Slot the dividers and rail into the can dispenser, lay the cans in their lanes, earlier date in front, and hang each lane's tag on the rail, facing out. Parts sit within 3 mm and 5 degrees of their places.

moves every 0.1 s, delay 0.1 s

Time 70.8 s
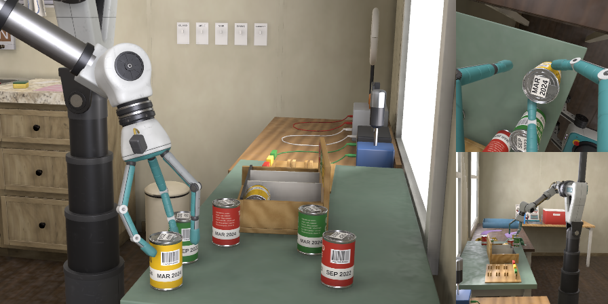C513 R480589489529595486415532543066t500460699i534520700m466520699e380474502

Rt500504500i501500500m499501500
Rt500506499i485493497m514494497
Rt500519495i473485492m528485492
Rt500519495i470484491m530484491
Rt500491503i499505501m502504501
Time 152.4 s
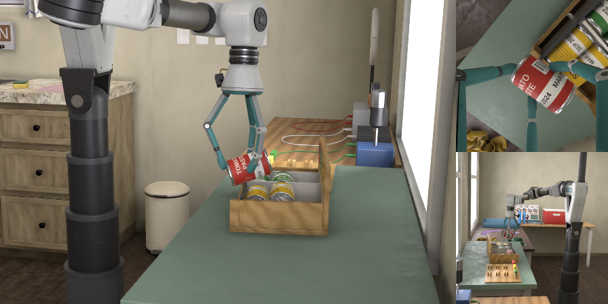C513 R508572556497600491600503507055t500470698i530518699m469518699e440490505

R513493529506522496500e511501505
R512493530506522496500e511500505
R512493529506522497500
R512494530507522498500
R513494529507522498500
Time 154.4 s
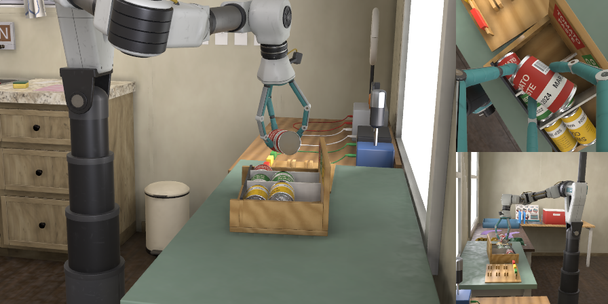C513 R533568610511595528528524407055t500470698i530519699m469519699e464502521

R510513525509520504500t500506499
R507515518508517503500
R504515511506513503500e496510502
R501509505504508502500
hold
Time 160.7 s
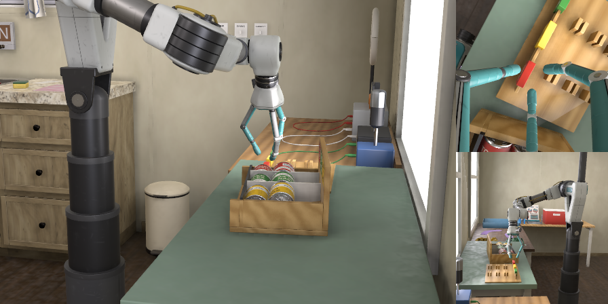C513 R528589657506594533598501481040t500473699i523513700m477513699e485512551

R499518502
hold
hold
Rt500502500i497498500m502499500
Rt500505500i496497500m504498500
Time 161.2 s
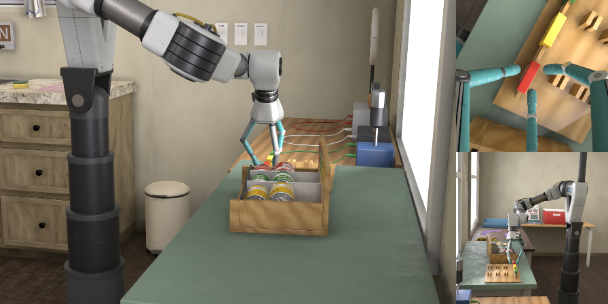C513 R528597658505594533598501481040t500473699i523513700m477513699e484515552

Ri496497500m504498500
Rt500505500i496498500m504498500
Rt500505500i495498500m504498500
Rt500505500i495498500m504498500
Rt500505500i496497500m504498500
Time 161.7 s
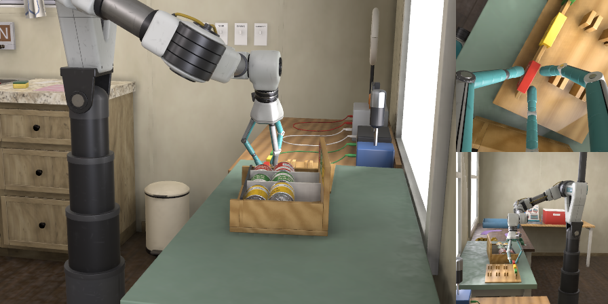C513 R528597658505594533598501481027t500481699i517510700m482510699e484515552

Rt500505500i496497500m504498500
Rt500499500i495497500m504498500
Rt500499500m504497500
Ri495496499m499500500
Rt500507498i497497498m503498498
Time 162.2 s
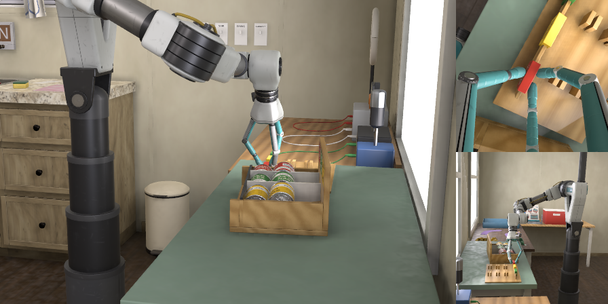C513 R528597658505594533598501481018t500482700i511507700m488507699e484515552

Rt500514496i490493495m511493495
Rt500519493i483489492m519489492
Rt500518494i483487492m517488493
Rt500518494i487486493m511488495
Rt500517494m509488495
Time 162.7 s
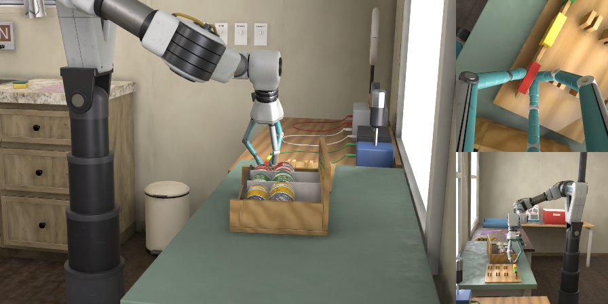C513 R528597658505594533598501481009t500485699i505507698m495507697e484515552

Ri488485493m509487495
Ri489485493
hold
R499497501i490485494m508487495
R499488501
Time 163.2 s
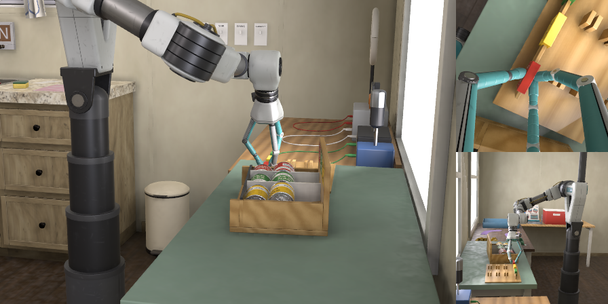C513 R528597658505594533598501481008t500484699i505506698m495506697e484515552

R499477499
R497463494500499500500i491484494m507486495
R494455485500498500500
R489457470499497500500e491472467
R484465456499497500500i492484494m506487495e481473457
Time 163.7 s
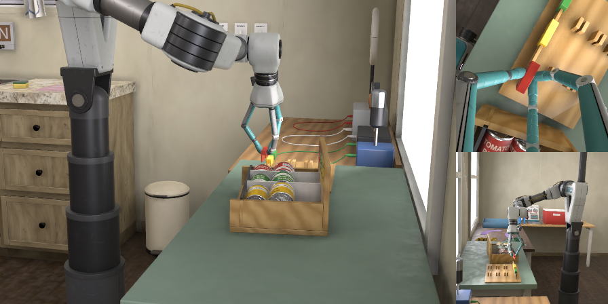C513 R527584654505594533598501483008t500483699i505505698m494505697e484510549

R481476446499496500500e471478451
R479485441500496500500i493484495m506487496e463483450
R478493440500496500500e458486451
R479499442500496500500e457488456
R483508454i494484495m504486496
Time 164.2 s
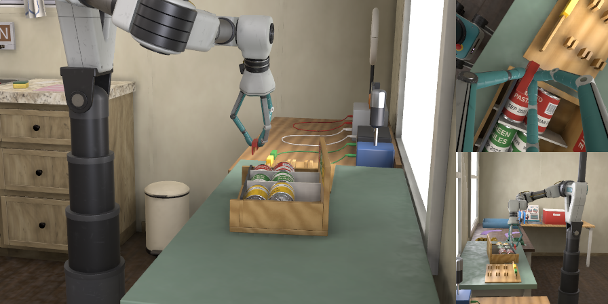C513 R519576629504594533599500488008t500483699i505504698m494504697e472501528

R488514469499498500500
R493512485
R497506495499499501500
hold
hold
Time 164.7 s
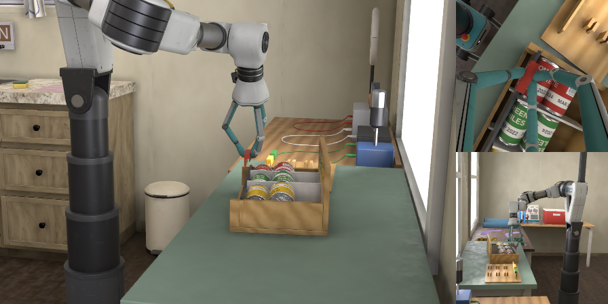C513 R515580618503594533600500491008t500483699i505504698m494504697e462500519

hold
R500499502
R500501503499500499500
R500503503497500498500
R499505504497500497500t500520493
R499506503
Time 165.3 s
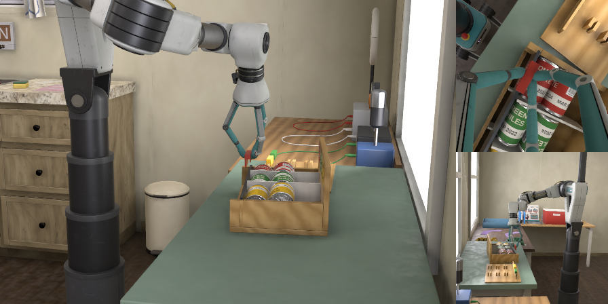C513 R515581618503595532600499491008t500483699i505504698m494504697e463500520

R498506502
R499506501
R500506501
R501506501
R502505501
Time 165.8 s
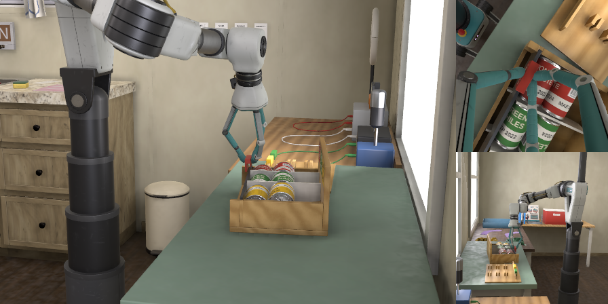C513 R515584619505595530600497491008t500483699i505504698m494504697e463502521

R501504501
R500504501
R500505501
R500506501499500500500
R500506501
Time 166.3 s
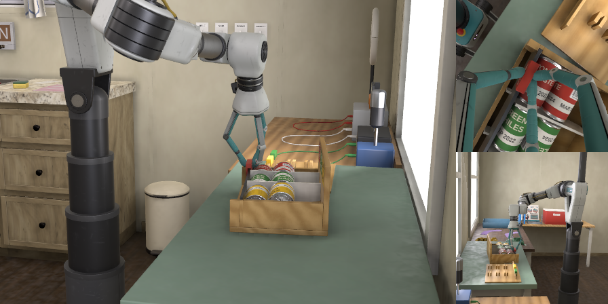C513 R516586619505595530600497491008t500482699i505504698m494504697e463503521

hold
hold
R499500501
hold
hold
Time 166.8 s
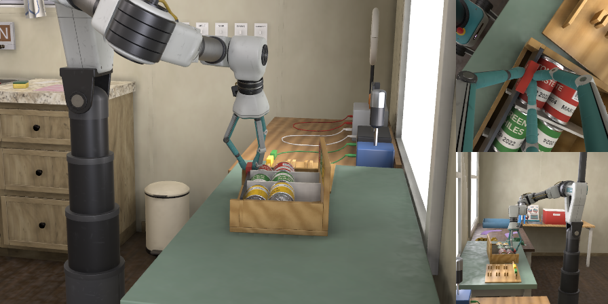C513 R516588618505595530600498491009t500482699i505503698m494503697e463504522

Rt500516495i495491497m504492498
R498499501t500506498i499496499m501497499
R498498502t500499500i501500500m499500500
R497498502t500498500i501500500m499500500
Rt500498500i502501500m498501500
R497497502t500498500i503501500m497501500
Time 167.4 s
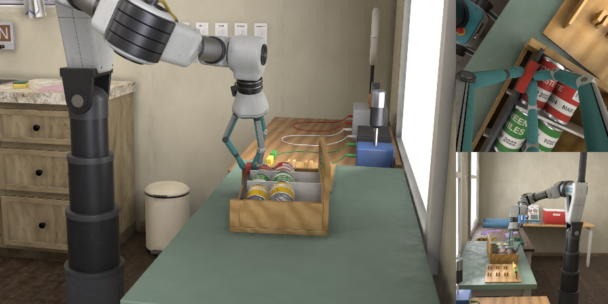C513 R516588619505595530600497491012t500480699i506505698m493505698e463504522

R497496501t500495500i508503500m492503500
R498492501t500499500i509504500m491503501
R499484501t500494500i515507500m486506501
R500476505i510505501m490505501
R505474519501501500500t500497500m494504501e513489506
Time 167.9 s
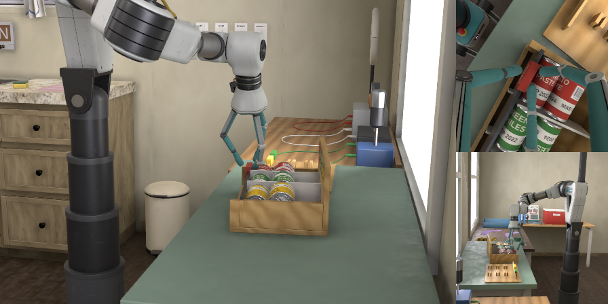C513 R515585619505595530600497491035t500474699i520511699m481511699e463503521

R509477537t500501500e525494518
R513484552502502500500e534501530
R515490560e537506537
R516496562502502500500
R516498562502502500500
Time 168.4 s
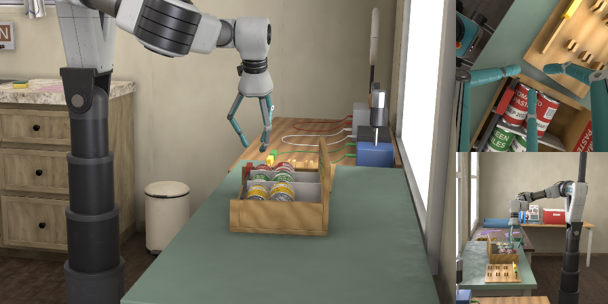C513 R520577637506595531599498489041t500474699i523513699m477513699e474502530

R516500562502503500500
R516501562502503500500
R515503562502502500500e526508550
R515504562502502500500e523507550
R515505562502502500500e520507551
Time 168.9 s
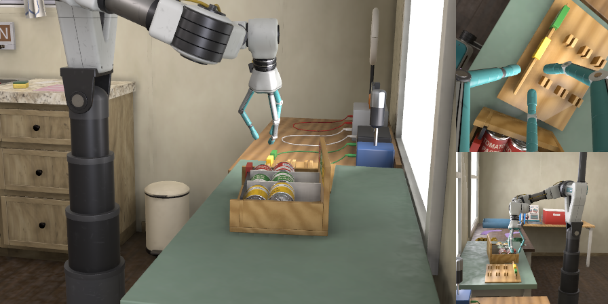C513 R527578664506594534599499485041t500474699i523513699m477513699e488507553

R516506562502503500500e516508552
R515508561502502499500e513509553
R515511558502502499500e509509552
R512515547502502499500e505510542
R508516533
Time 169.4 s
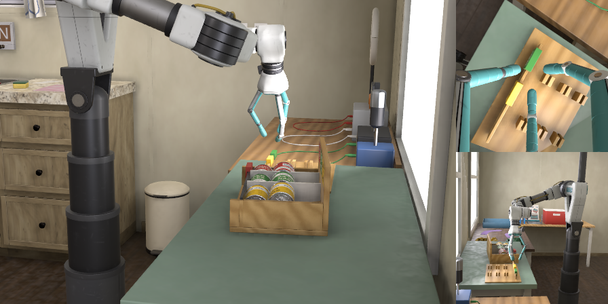C513 R534582691506593536598500482041t500474699i523513699m477513699e495510577

R503512517501501500500
hold
R500500502
hold
hold
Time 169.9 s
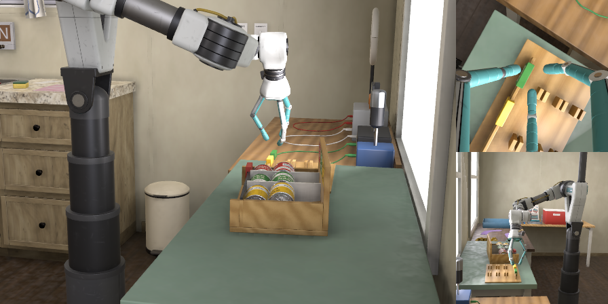C513 R536586697507593537598501481041t500474699i523513699m477513699e496512585

R499511501
R500523500
R499530500
R499528501
R499518501
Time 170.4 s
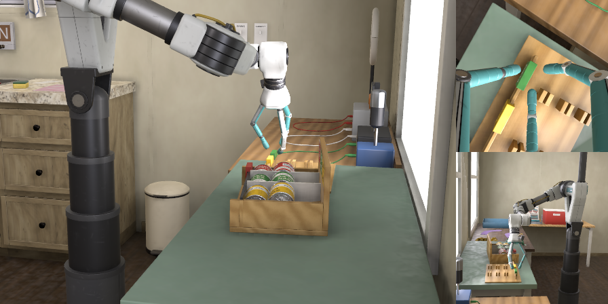C513 R536593697506593537598501481041t500474699i523513699m477513699e494516586

R499509501
hold
Rt500503500i498499500m502499500
Rt500505500i496498500m504498500
Rt500505500i496498500m504498500
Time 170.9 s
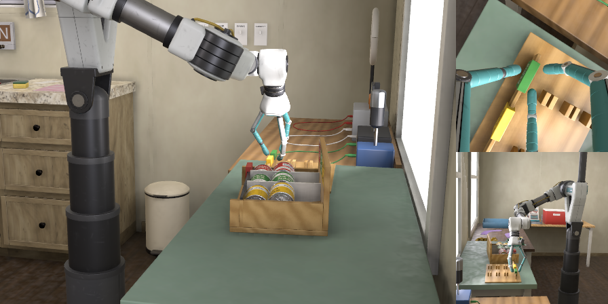C513 R536597697507593537598500481038t500475699i522513699m478513699e493518587

Rt500505500i496498500m504498500
Rt500505500i496498500m504498500
Rt500505500i496498500m504498500
Rt500505500i496498500m504498500
Rt500499500i496498500m504498500
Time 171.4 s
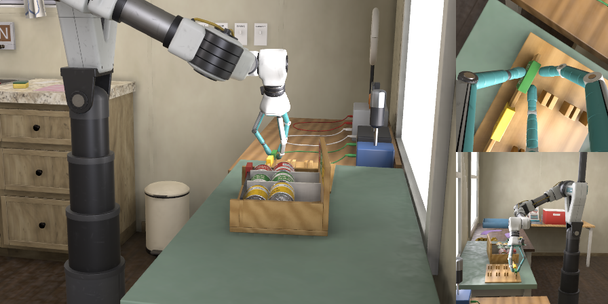C513 R536597697507593537598500481023t500483700i516509699m484509699e493518587

Rt500499500i496498500m504498500
Ri496497500m504497500
Ri496497500m504497500
Ri496497500m504497500
Ri495497500m499500500
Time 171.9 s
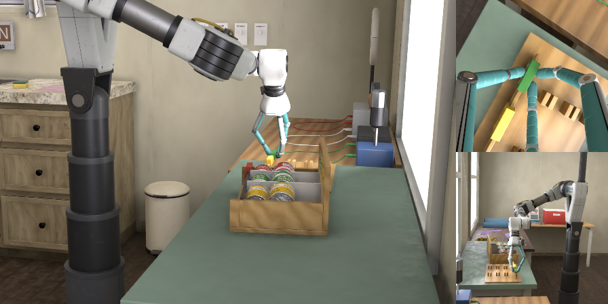C513 R536597697507593537598500481016t500481700i511506700m490506700e493518587

Rt500508497i494496497m506496497
Rt500514495i488492494m513492494
Rt500519493i483488491m520488491
Ri485487492m515488493
Ri486487493m512488494
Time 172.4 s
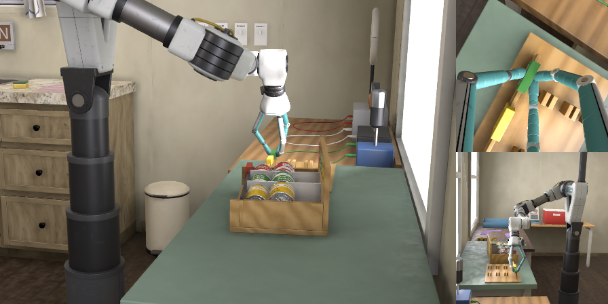C513 R536597697507593537598500481008t500484698i505506698m496506698e493518587

Rt500516495i484488492m515489493
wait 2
R499488501
R499477499e505488494
R496468485e504484478
R491468469e501484463
R487472452500499500500e495486448
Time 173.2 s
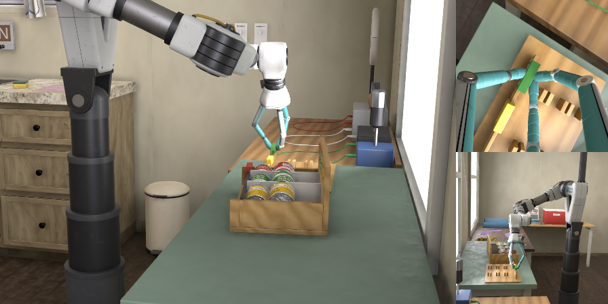C513 R536591696507593537598500481008t500484699i505505698m496506698e494515584

R485477443500498500500e490488442
R484482439e484490439
R484484438500498500500e481488440
R483486438500498500500
R483487438499498500500
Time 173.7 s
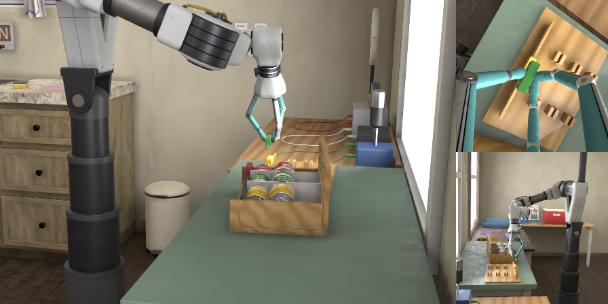C513 R530581671507592538599500483008t500484699i505505698m496506698e490510559

R483488438499498501500
R484488438499498501500
R484489437e464482448
R484489437500498500500
R484490437500498500500
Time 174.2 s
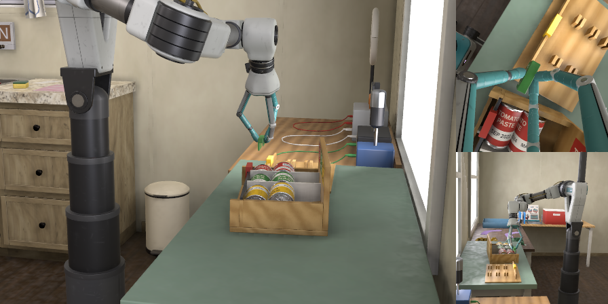C513 R523576642506593537599500485008t500484699i505505698m496506698e477504534

R483492437500498500500i485488492m514488493
R483495437499498500500
R483498437499498500500
R484503438499498501500e452483468
R485509441499498501500e454486473
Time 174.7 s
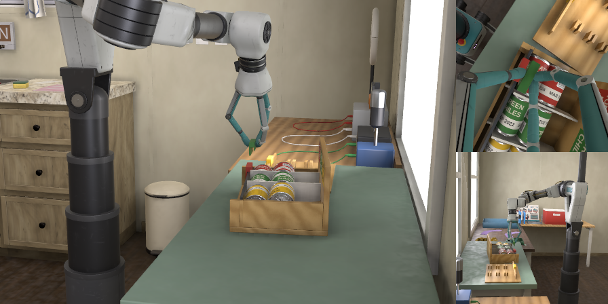C513 R517573614506592538599499488008t500484699i505505698m496505698e456497515

R488516455e465492482
R492520471e477500490
R496516486e488501495
hold
hold
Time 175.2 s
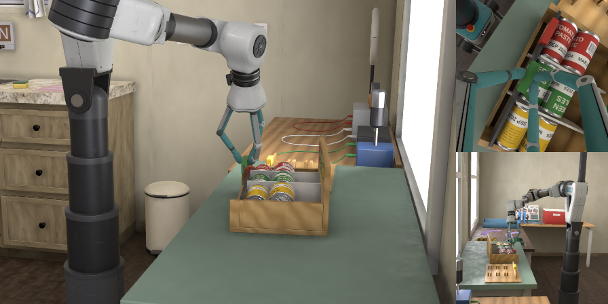C513 R512580595504593538599500490008t500484699i505505698m496505698e443495507

hold
hold
R500501502498499502500
R501503503497499504500
R502505503496500506500
R501506503
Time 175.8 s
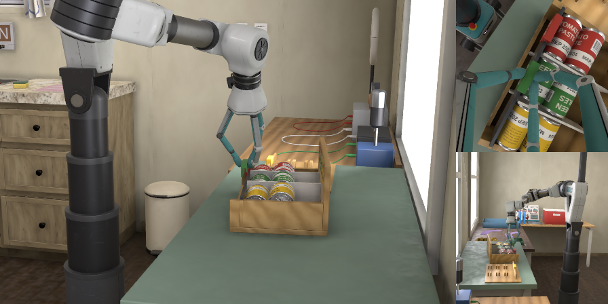C513 R512581594502593536600501491008t500484699i505505698m496505698e445495508

R500506502498500502500
R499506501
R500505501
R501505501
R502505501
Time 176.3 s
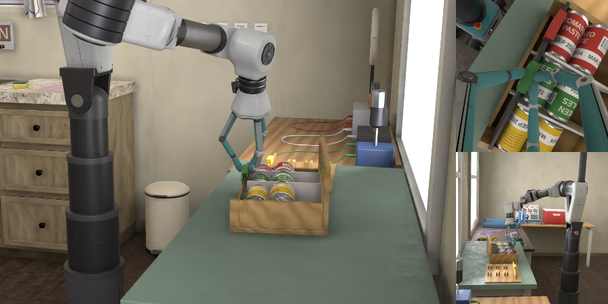C513 R513584595498594533599505490008t500484699i505505698m496505698e448496510

R501505501
R500505501
R499505501
R499505501
R499504501
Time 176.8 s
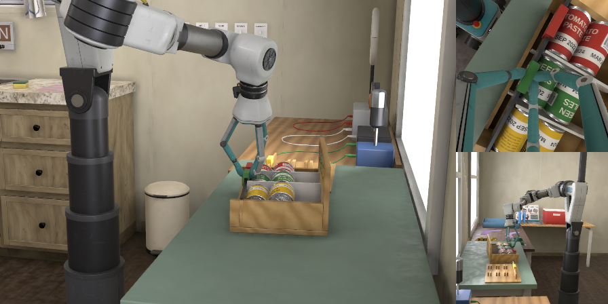C513 R513587594498594533599505491008t500484699i505505698m496505698e449497510

hold
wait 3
R499499501t500512496i488491494m511491494
Rt500504499i496497499m504497499
R498499501t500499500i501500500m499500500
Rt500499500i501501500m499501500
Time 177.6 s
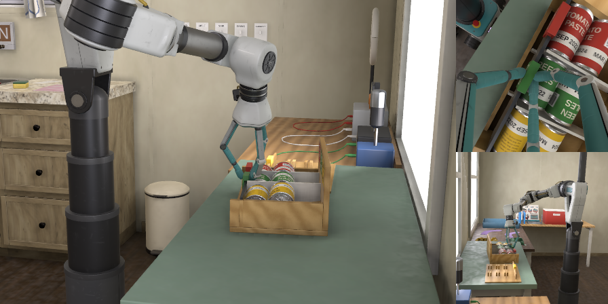C513 R513588594498594533599505491009t500483699i505506698m496506698e449498511

R497498502t500499500i502501500m498501500
R497497502t500498500i502501500m498501500
Rt500494500i507503500m493503500
R498495501t500494500i512504500m487505500
R499492501t500499500i508502501m488503501
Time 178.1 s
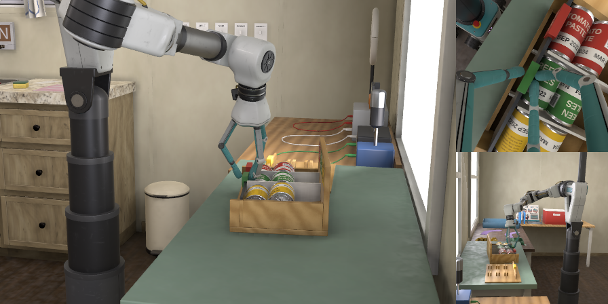C513 R513588594498594533599505491017t500479699i509508698m492508698e448498510

R499484501t500496500i509503501m490503501
R500476505i506503501
R504473521500501500500t500497500
R509476540
R512485556500502499500e537503521
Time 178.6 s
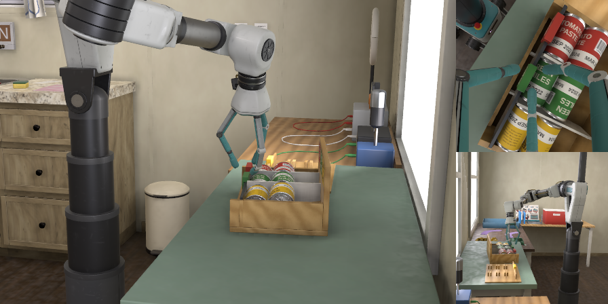C513 R513581596499594533599505490040t500473699i522513700m478513699e449496510

R515491563500502499500
R514496566501502499500m499500501
R514499566501502499500
R514501566501502498500
R515501566500502498500
